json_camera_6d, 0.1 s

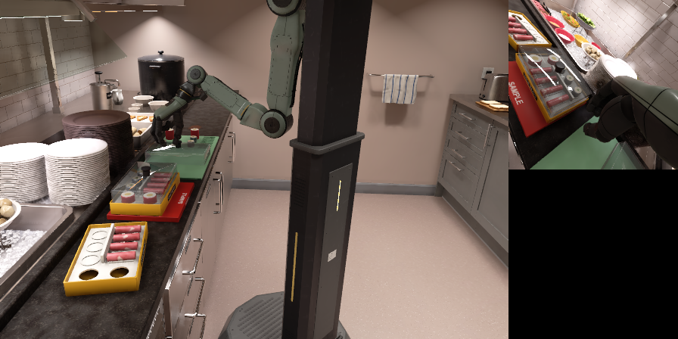R -317 -105 1488, -3 94 34, -90 12 -42, 25, tips 19 34 149, 31 78 150, 8 78 150, -13 48 80. Base. Camera 1510, 2 -93 -37
{"arm": {"position": [-0.317, -0.105, 1.488], "rotation": [0.435, 0.320, -0.842, -0.900, 0.123, -0.418], "gripper": 0.025, "thumb": [0.019, 0.034, 0.149], "index": [0.031, 0.078, 0.150], "middle": [0.008, 0.078, 0.150], "ring": [-0.013, 0.048, 0.080]}, "base": [0.000, 0.000, 0.000]}

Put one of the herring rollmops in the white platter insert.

{"arm": {"position": [-0.316, -0.124, 1.551], "rotation": [0.288, 0.347, -0.892, -0.957, 0.074, -0.280], "gripper": 0.024, "thumb": [0.019, 0.034, 0.149], "index": [0.031, 0.078, 0.150], "middle": [0.008, 0.077, 0.150], "ring": [-0.013, 0.049, 0.079]}, "base": [0.000, 0.000, 0.000]}
